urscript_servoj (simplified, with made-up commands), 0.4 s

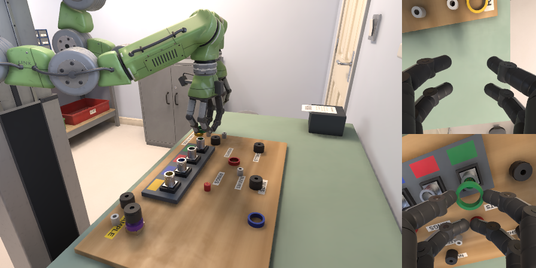R joints -36 20 47 44 123 143 87, 506 114 105, 1 0 -100, 30 95 0, 27, tips 18 -20 147, 18 23 146, -18 8 143, -18 -7 142. L joints 21 -21 83 53 63 -152 31, 452 340 107, 0 0 -100, -98 19 0, 40, tips 18 28 147, 18 -28 147, -18 -28 146, -18 28 147. Torso joints 737. Base. Camera 729 -501 374, -33 85 -40, 94 35 -2
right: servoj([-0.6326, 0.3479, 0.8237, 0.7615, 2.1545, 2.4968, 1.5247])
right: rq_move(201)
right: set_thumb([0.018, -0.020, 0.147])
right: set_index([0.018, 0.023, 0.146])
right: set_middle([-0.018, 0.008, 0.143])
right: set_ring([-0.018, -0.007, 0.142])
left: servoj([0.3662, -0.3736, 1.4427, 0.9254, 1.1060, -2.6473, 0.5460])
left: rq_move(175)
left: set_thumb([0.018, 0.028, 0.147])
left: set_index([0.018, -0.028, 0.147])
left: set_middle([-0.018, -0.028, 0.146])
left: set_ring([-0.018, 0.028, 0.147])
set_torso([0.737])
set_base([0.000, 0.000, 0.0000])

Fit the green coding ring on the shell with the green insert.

right: servoj([-0.6415, 0.3475, 0.8240, 0.7608, 2.1626, 2.4965, 1.5095])
right: rq_move(231)
right: set_thumb([0.018, -0.009, 0.143])
right: set_index([0.018, 0.007, 0.142])
right: set_middle([-0.018, 0.008, 0.142])
right: set_ring([-0.018, -0.008, 0.142])
left: set_thumb([0.018, 0.028, 0.146])
left: set_index([0.018, -0.029, 0.147])
left: set_middle([-0.018, -0.028, 0.147])
left: set_ring([-0.018, 0.027, 0.146])
